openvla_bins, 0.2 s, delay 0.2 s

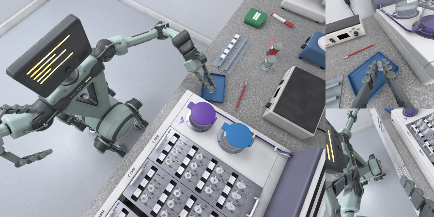R -344 63 492, 36 -5 93, 38 92 -10, 116. L 218 -100 774, 59 74 33, -70 67 -25, 14. Camera 676, -2 -37 -93

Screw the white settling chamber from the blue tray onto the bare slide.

128 128 128 128 128 128 255 109 119 99 128 127 125 20
